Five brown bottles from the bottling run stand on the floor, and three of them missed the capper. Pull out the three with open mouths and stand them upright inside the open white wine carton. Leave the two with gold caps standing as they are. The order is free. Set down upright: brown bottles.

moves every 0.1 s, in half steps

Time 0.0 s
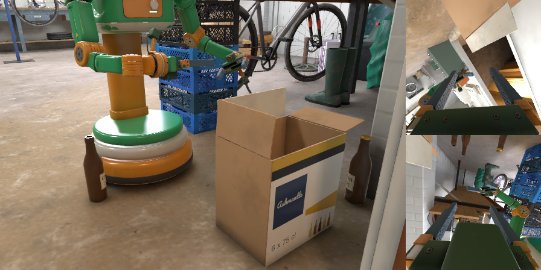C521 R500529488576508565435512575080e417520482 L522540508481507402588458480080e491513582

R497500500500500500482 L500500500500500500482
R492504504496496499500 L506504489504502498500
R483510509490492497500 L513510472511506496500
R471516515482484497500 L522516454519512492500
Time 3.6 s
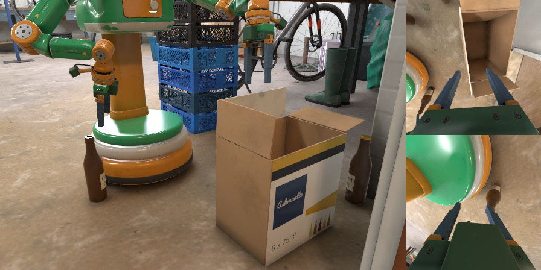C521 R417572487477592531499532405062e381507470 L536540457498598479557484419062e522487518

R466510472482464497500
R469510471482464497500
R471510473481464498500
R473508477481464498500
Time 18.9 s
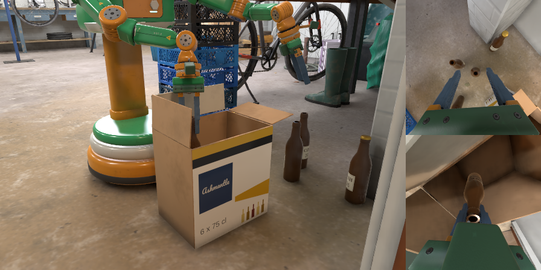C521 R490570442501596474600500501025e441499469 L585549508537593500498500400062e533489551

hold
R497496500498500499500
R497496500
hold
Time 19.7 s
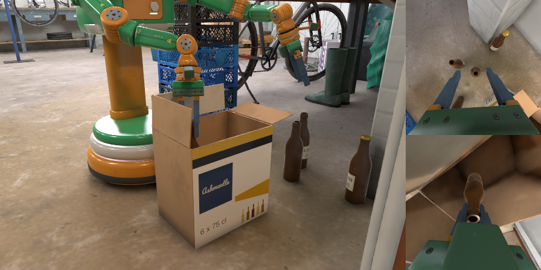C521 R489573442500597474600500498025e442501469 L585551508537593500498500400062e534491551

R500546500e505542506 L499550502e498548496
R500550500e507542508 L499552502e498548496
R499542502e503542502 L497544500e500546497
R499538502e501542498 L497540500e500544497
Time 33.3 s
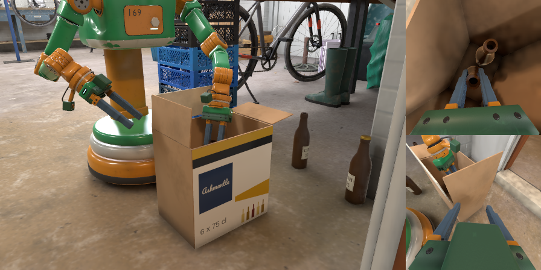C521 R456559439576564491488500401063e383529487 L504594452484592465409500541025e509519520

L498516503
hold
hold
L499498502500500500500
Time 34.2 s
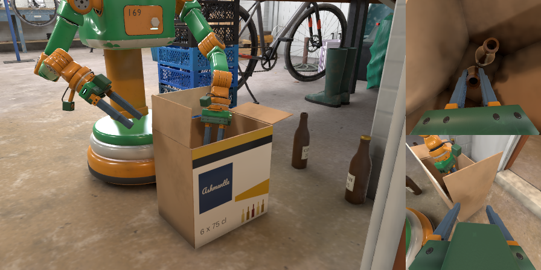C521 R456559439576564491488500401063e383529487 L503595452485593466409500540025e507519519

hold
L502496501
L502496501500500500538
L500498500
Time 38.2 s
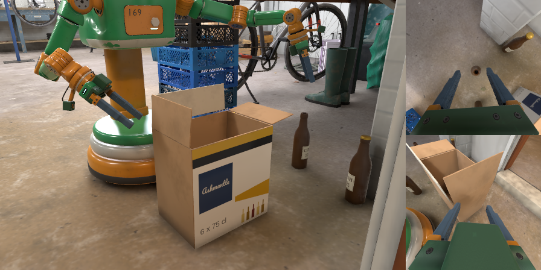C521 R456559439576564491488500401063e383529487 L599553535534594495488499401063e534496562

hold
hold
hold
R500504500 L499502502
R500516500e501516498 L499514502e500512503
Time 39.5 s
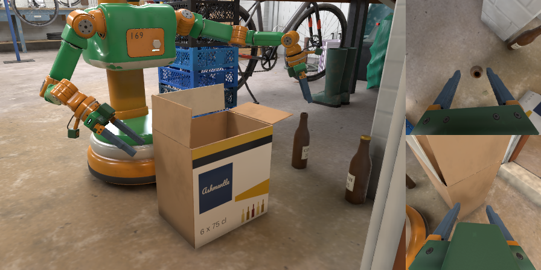C521 R456579439576564491488500401063e383547487 L599573535534594496488500401063e534513562

R500536500e500542497 L498534499e500542503
R498522499e498534496 L500522500e500532503
Le500514500
hold
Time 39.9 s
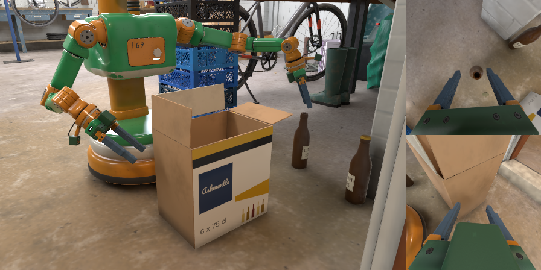C521 R456583439576564491488500401063e383554486 L599577535534594496488500401063e534519562

L499498502
R499502502
hold
L497512498
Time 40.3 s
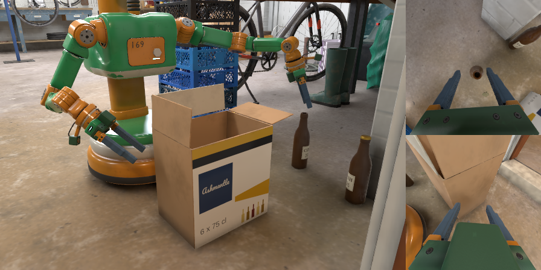C521 R456583439576564491488500401063e383553486 L599577535534594496488500401063e534519562

L497536490500500497500
L497556488
L497566490
R500500500 L496562495
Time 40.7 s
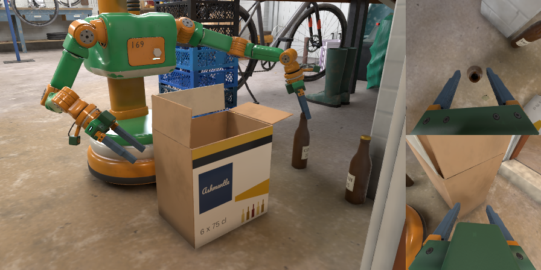C521 R456583439576564491488500401063e383553486 L599587533535593496488500401063e534523560

L498550496
L498532499
hold
L499502502
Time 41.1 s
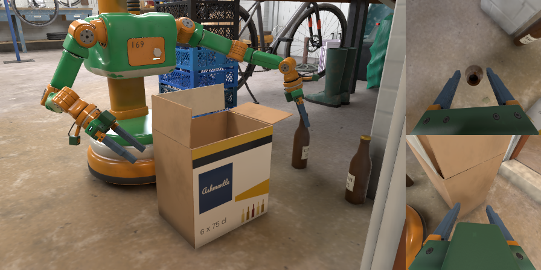C521 R456583439576564491488500401063e383554486 L599595533535593495488500401063e533527557

hold
L500498500500500500460
L500498500500500500460
L500500500500500500460
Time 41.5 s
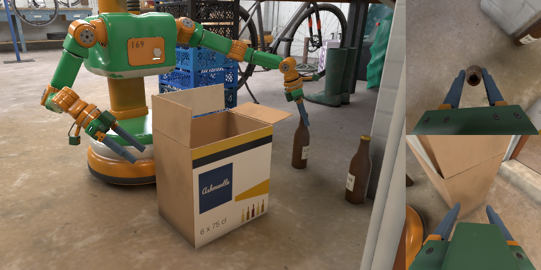C521 R456583439576564491488500401063e383554486 L599595533535594496488500401029e533527557

L500500500501500498460
hold
hold
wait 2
R500498500 L499496502
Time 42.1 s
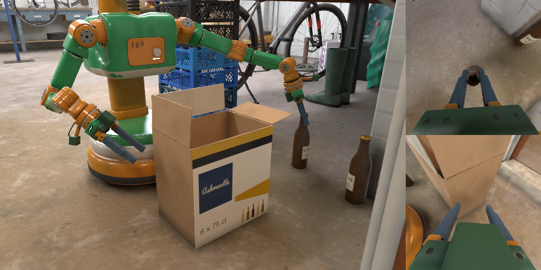C521 R456583439576564491488500401063e383554486 L599595533536593496488501401026e533527556

R500490500e501490498 L499490502e499492502
R500480500e501478498 L500478500e500480497
R497468500e502466501 L498462499e500466497
R497458500500500500500e500458500 L498448499e502456501
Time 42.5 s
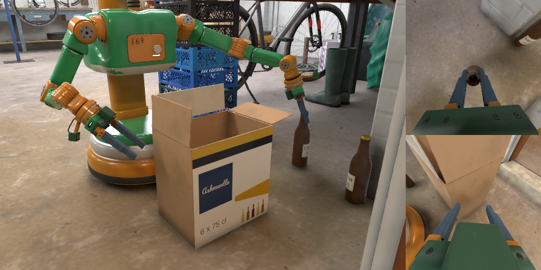C521 R456581439576564491488500401063e383550486 L599593533535593496488501401026e533523556

R499448502e500454497 L499438502e502450507
R500446500e499454494 L500436500e502450507
R500452500e500456497 L498446499e500454503
R500458500e501456498 L498452499e500458500
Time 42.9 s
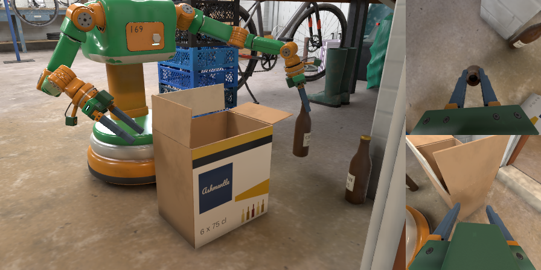C521 R456569439576564491488500401063e382540486 L599580533536593496488500401026e533513558

R500458500e502458501 L497454500e500456500
R497456500e501456498 L497450500e500454500
R497454500e500456500 L500450500e500456500
R500458500e500458500 L499452502e500456497
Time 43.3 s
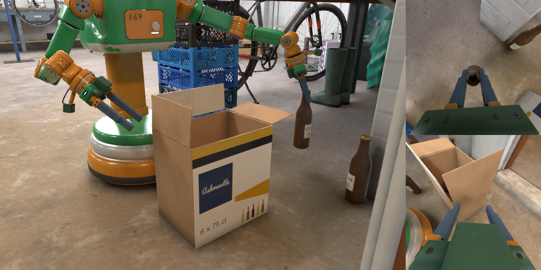C521 R456560439576564491488500401063e382531486 L599571533536593496488501401026e533504558

R500458500e503458500 L498452499e501458498
R500456500e501458498 L497452500e500456500
R497456500e500458500 L497452500e500456500
R497458500e500456500 L499452502e500456500
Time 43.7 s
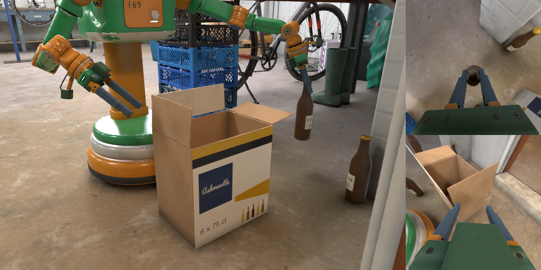C521 R456552439576564491488500401063e382522486 L599564533536593496488500401026e533495558

R497458500e500456500 L500450500e500456497
R500458500e501458498 L498452499e500456497
R500458500e501458498 L497452500e500456500
R499456502e501458498 L497452500e500456500
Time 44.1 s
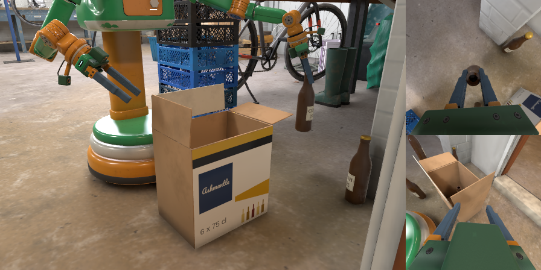C521 R456542439576564491488500401063e382513486 L599554533536593496488500401026e533486558

R497460500e502458501 L497456500e500460497
R497470500e503458502 L497462500e499462492
R498482499e503472502 L497476500e499474492
hold
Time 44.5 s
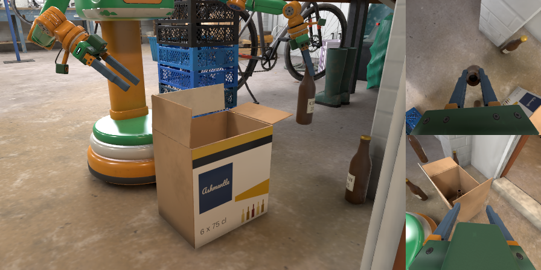C521 R456536439576564491488500401063e383505487 L599547533536593496488500401026e533479557

hold
R499498502 L497480480
L496466456498502499500
L493454430
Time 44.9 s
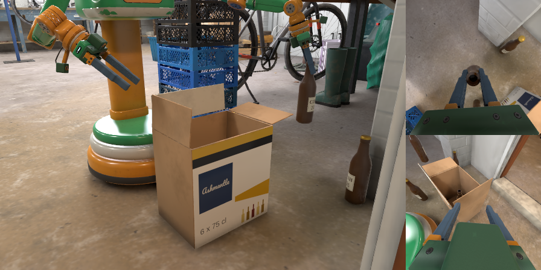C521 R456535439576564491488500401063e383505487 L598545530535594497488501401026e533478555

L490448414497504500500
L483442407497506500500
L474438405496508499500
L465438408495508496500
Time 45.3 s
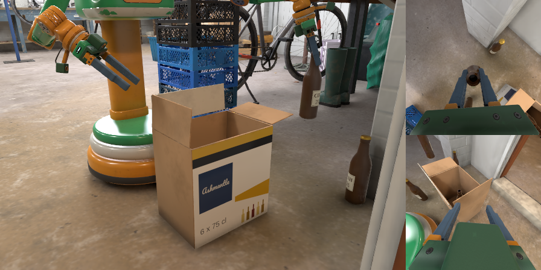C521 R456535439576564491488500401063e383505487 L595534510534594496484501401026e534475544

L455438410497508498500
L446442416497508498500
L438442420497508500500
L431446422497506500500
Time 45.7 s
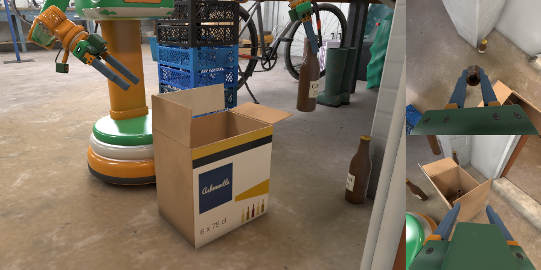C521 R456535439576564491488500401063e383505487 L586524494535593494480501402026e533472537

L427450424497506500500
L423456426496506499500
L419462431e485490461
L414470432497504500500e481488455
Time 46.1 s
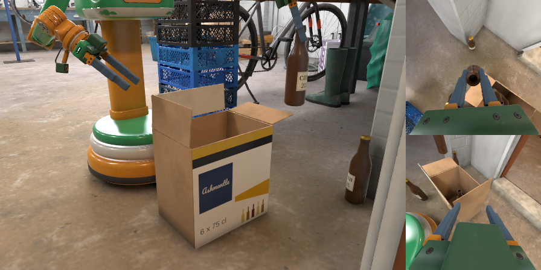C521 R456535439576564491488500401063e383505487 L570513477535593492476500403026e530471528

L410476434
L403488436
L400500439
L400518446
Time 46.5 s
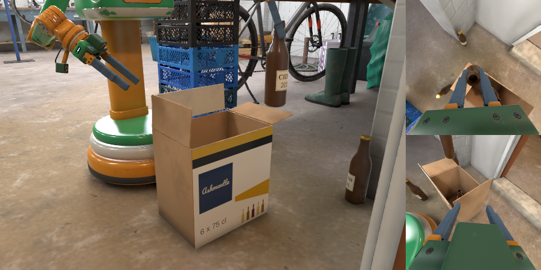C521 R456535439576564491488500401063e383505487 L553511466535593491475501403026e524470518

L403532456498498503500
L415548470499496504500
L431558482500494503500
L445568496500492503500
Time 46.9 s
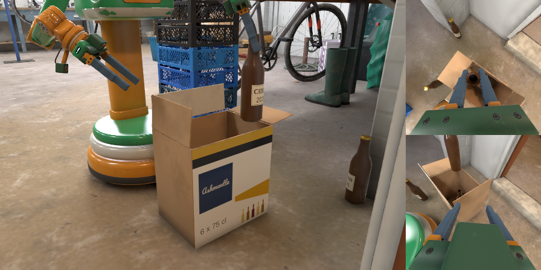C521 R456535439576564491488500401063e383505487 L534520457536593492478500402026e516475511

L456574504500490503500
L466586515500486503500
L474596521500484503500
L477602527500484503500
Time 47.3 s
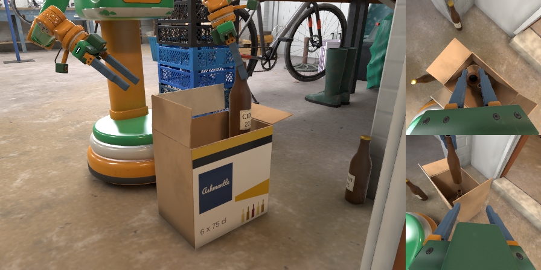C521 R456535439576564491488500401063e383505487 L527539459536593494487499401026e511485513

L481602531500482503500
L485592529502482504500
L489580527503486502500
L490562523502488501500
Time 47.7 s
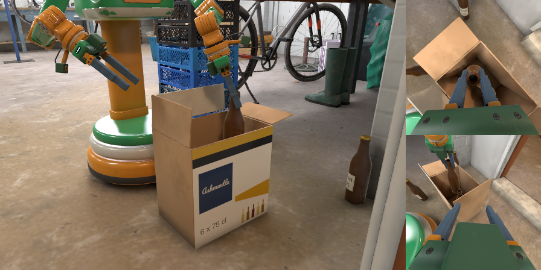C521 R456535439576564491488500401063e383505487 L524559464536593499499499400026e505492514

L492544517500490503500
L494522511
hold
L499496502
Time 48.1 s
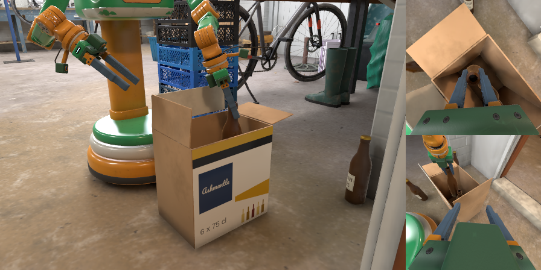C521 R456535439576564491488500401063e383505487 L523565466535594501504500400026e502493514

hold
hold
R499500502
R499508502e501508498 L500504500e505502496
R499520502e501522498 L499518502e505516496
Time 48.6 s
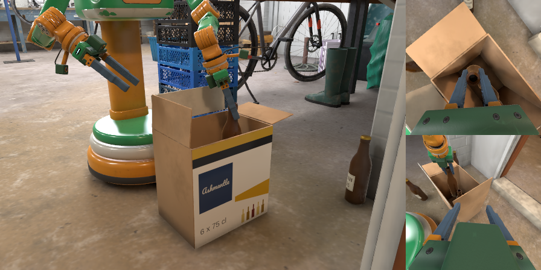C521 R456537439576564491488500401063e383506487 L523567466535594501504500400026e502493514

R502534501e501536498 L500532503e501534498
R500546500e503542500 L500544500e495540496
R500554500e502546501 L500552500e492542494
R499550502e502544501 L499546502e495542496
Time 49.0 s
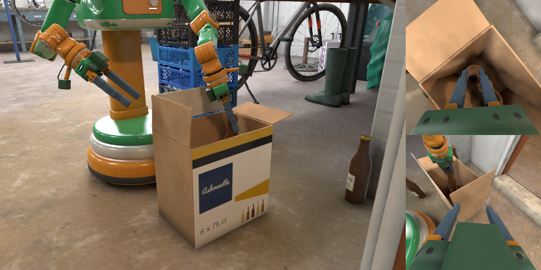C521 R456547439576564491488500401063e383514487 L523577466535594501504499400026e502501513

R500542503e500542500 L499538502e501540498
R500538503e501542498 L500534500e501540498
R499542502e501544498 L500538500e498542499
R500540500e501544498 L499538502e500542500
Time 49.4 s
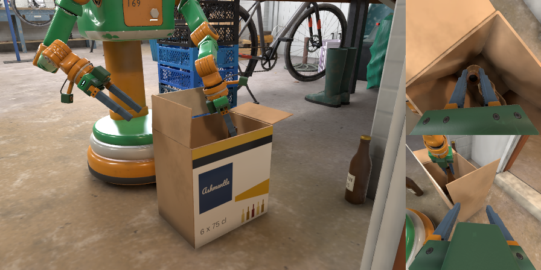C521 R456556439576564491488500401063e383523487 L523586466535594501504500400026e501510513

R500540500e500542497 L499536502e503542500
R500540500e500542497 L500536500e503542500
R499538502e500544497 L500534500e503542500
R499528502e500542497 L500526500e508542503
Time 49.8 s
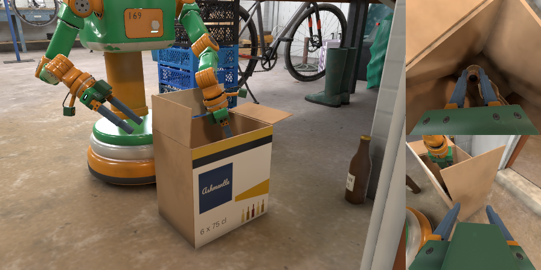C521 R456564439576564491488500401063e383532487 L523594466535594501504500400026e502519514

R500514503e500524497 L500510500e504524501
Le500508500
hold
hold
R500500500
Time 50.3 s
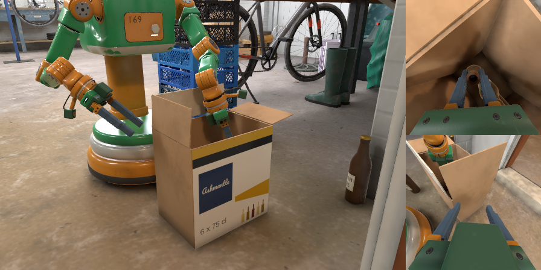C521 R456565439576564491488500401063e383535487 L523594466535594502504500400026e502522514

L500496500500500500500
R500500500
hold
hold
R499498502500500500460 L499496502500500500537
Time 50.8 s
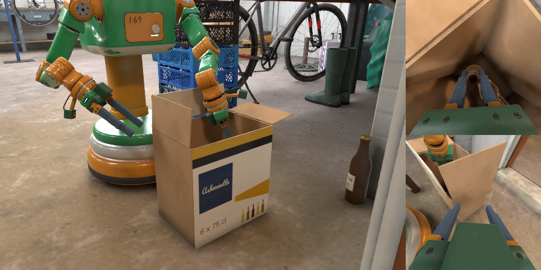C521 R456565439576564491488500401063e383535487 L523594466535594502504501400026e503522514

R499500502500500500460 L499500502
R500500500500500500460
R502500501500500500460
hold
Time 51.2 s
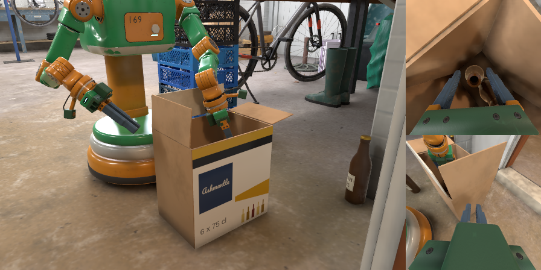C521 R456565439576564491488500401012e383534486 L523594466535594502504501400063e502522513

hold
R500500500
hold
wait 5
L504488501
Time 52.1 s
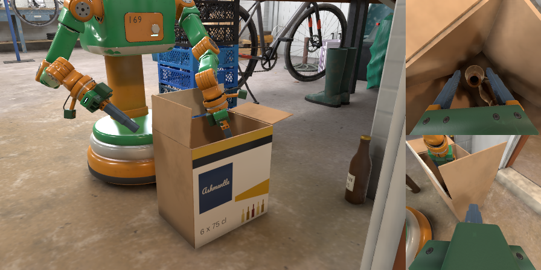C521 R456565439576564491488500401000e383535486 L523594466535594502504501400063e502522513

L513472502499498502500
L512454497499498504500
L506440489498502506500
L493426477492508507500
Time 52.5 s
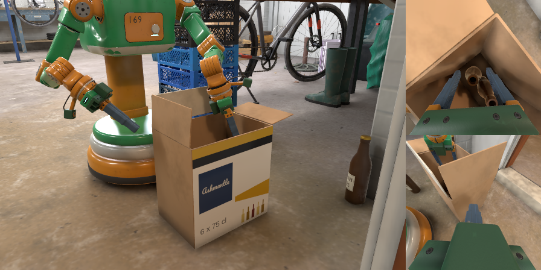C521 R456565439576564491488500401000e383535486 L524583465532595500503499400063e507520515

L481418465488514506500
L466416456482520507500
L452416451480526507500
L442420451478528506500
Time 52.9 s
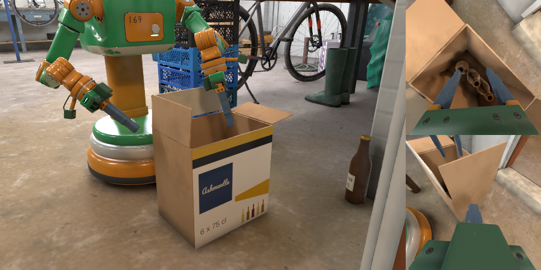C521 R456565439576564491488500401000e383535486 L517566455526595483488486402063e510517515

L436424452476530505500e503484490
L430430457476530505500
L427434464477530507500
L421438472477532507500
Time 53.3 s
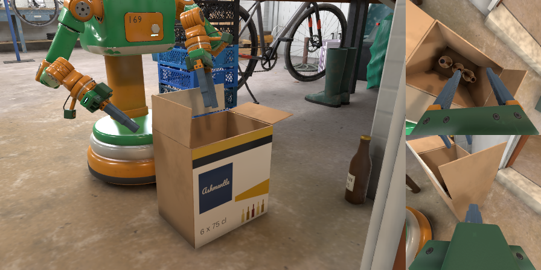C521 R456565439576564491488500401000e383534486 L505553448519592466471472408063e510515513

L416442479480532507500
L412446486480532507500
L411448495481534508500
L407456510484536508500
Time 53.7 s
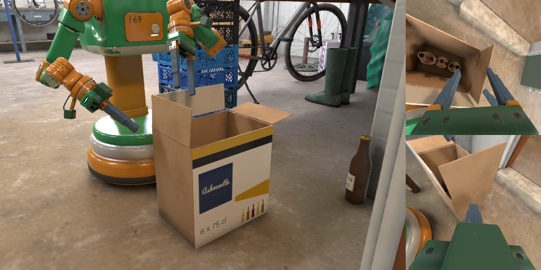C521 R456565439576564491488500401000e383534486 L485540445503586449451456424063e508515512

L404462520487536508500
L405474536490538507500e493506500
L408486551496538505500
L420504562502536501500e499506504
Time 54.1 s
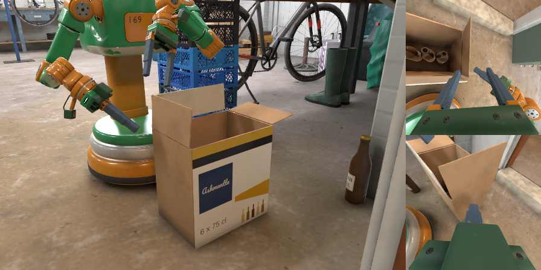C521 R456565439576564491488500401000e383535486 L466536453487582445436451442063e506516511

L435522566507532498500e509500504
L458544566513526492500e516494505
L478564561518518486500e510502507
L502578554519510479500e502512511
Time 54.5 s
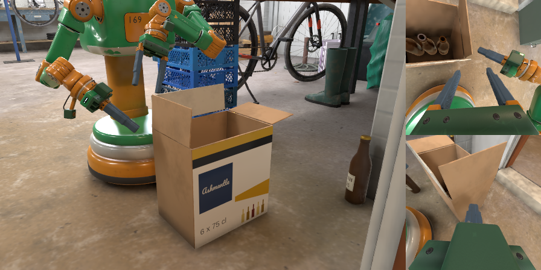C521 R456565439576564491488500401000e383535486 L459546466485588454423461449063e508517513

L520586543519504475500e498516513
L536588532517498471500e499516512
L546582525514496468517
L551570519509494469500
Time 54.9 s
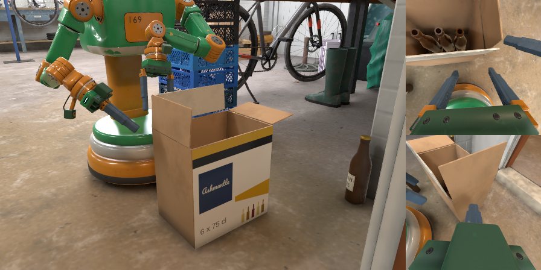C521 R456565439576564491488500401000e383535486 L467563472506593464418484445079e508520515

L552558512506494472500
L547546508504496475500
L538534506503496480500
L522520504500498487500
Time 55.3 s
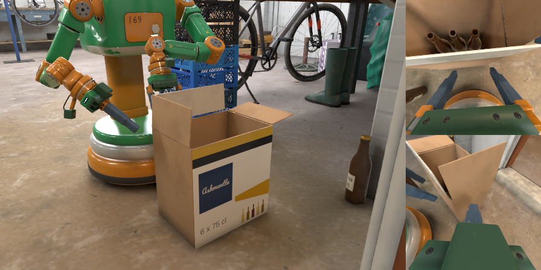C521 R456565439576564491488500401000e383535486 L476572473522591466418498442080e508522517

hold
hold
hold
R499502502 L502502501
R499512502e500512500 L502512501e501510498
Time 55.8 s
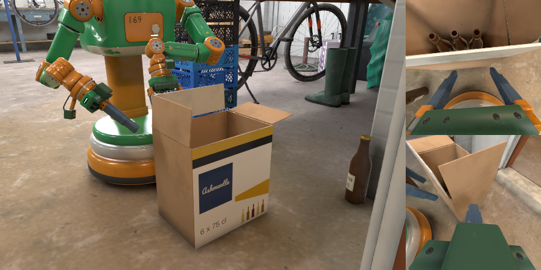C521 R456565439576564491488500401000e383535486 L476573473523591466418499443080e508522517

R500526500e500526500 L499526502e500524497
R502538501e500540500 L499538502e500538497
R502546501e502544501 L500548500e497546500
R500554500e502546504 L500554500e498548503
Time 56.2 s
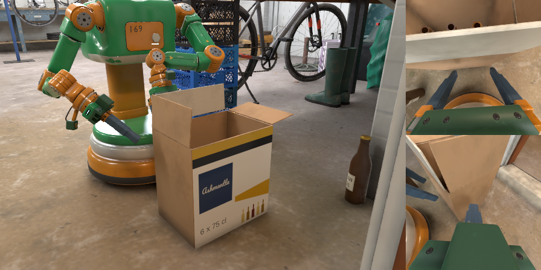C521 R456574439576564491488500401000e383542487 L476582473523591466418499442080e508529517

R500550500e502544501 L500550500e499544502
R500542500e500542500 L502544501e500542500
R499542502e500542500 L502542501e500542500
R499540502e500542500 L499538502e498542499
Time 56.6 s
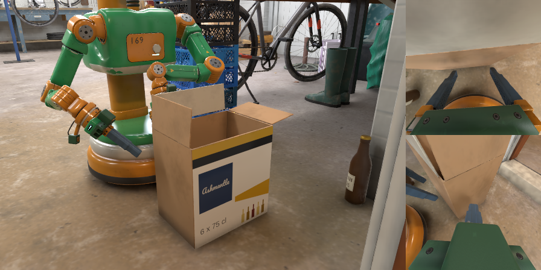C521 R456584439576564491488500401000e383551487 L476592473523591466418499442080e508538518

R502540501e500542500 L500540500e498542499
R502540501e500542500 L500542500e498542499
R500542500e500542500 L502544501e498542499
R500540500e500542500 L500540500500500500500e498542499
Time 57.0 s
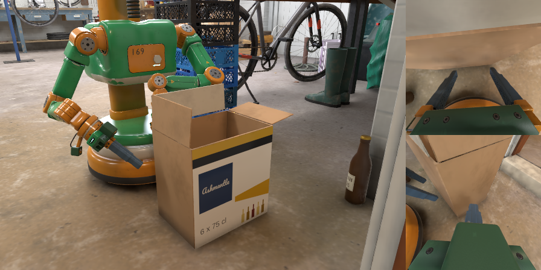C521 R456591439576564491488500401000e383559487 L476599473523591466418499442080e507547517

R500540500e500542500 L500540500e498542499
R500542500e500542500 L499542502e498542499
R500540500e500542500 L499540502e501542498
R500538500e498542499 L500538500e501540498
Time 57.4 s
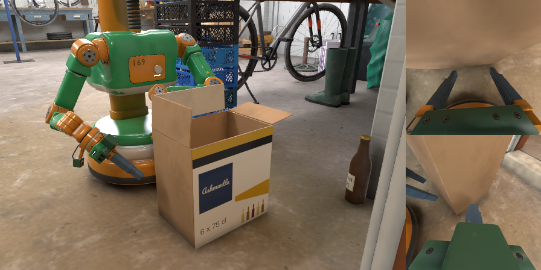C521 R456601439576564491488500401000e383568487 L476609473523591466418499442080e507556517

R499534502e498542499 L500534500e500540497
R500524500e497534498 L502524501e500532497
R500510500e498518499 L500510500
hold
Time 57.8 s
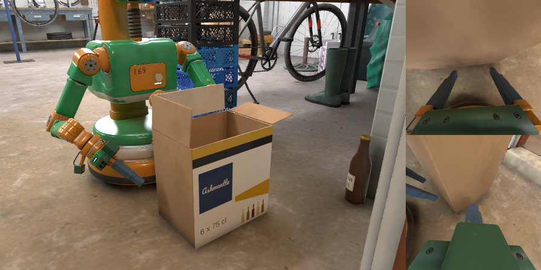C521 R456605439576564491488500401000e383575486 L476613473523591466418499442080e508562517

hold
hold
hold
R510508507498502499500 L503502500
R520518513498506499500 L507502498
